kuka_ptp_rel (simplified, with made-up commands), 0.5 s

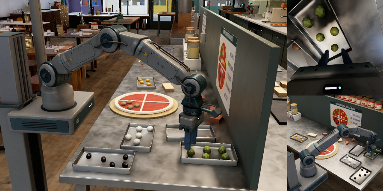R joints 24 56 1 62 -1 62 3, 669 -264 50, 0 0 -100, -43 -90 0, 41. Torso joints 557. Base. Camera 607 -1195 564, -11 94 -34, 99 12 0

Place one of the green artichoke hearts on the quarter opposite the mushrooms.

PTP_REL {A1 -0.13, A2 0.79, A3 -0.02, A4 -0.04, A5 0.01, A6 -0.78, A7 0.11}
